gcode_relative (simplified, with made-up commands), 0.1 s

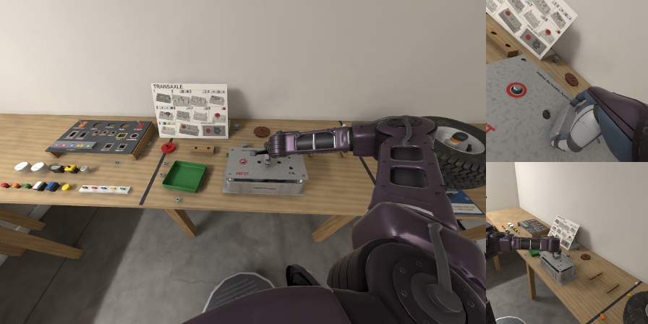R 512 -275 154, 1 2 -100, 93 -37 0, 34, tips 12 9 105, 12 75 104, 5 38 52, -8 36 47, -19 35 43. Base. Head -20 50. Camera 125 -31 671, 60 -22 -77, -34 -94 0

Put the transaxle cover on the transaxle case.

G91 G1 X-0.1 Y0.3 Z-2.4 A0.1 B0.1 C-0.1 S19.7
